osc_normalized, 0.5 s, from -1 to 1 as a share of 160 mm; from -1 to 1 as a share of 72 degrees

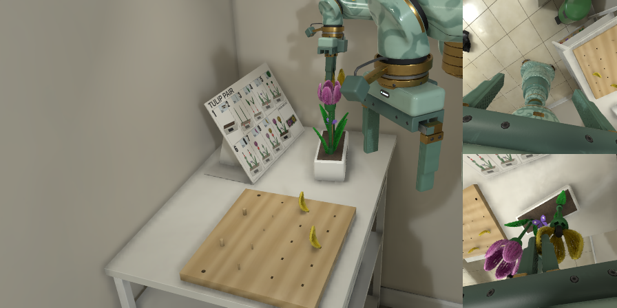R 104 -720 297, 14 13 -98, -77 -60 -19, 8. L 445 64 471, 0 0 -100, 0 -100 0, 110. Base. Camera 826 552 817, -25 -85 -47, -94 33 -10

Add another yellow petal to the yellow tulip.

[-0.005, -0.001, -0.043, 0.000, 0.000, 0.000, 0.91, 0.000, 0.000, 0.000, 0.000, 0.000, 0.000, -1.00, 0.000, 0.000, 0.000]
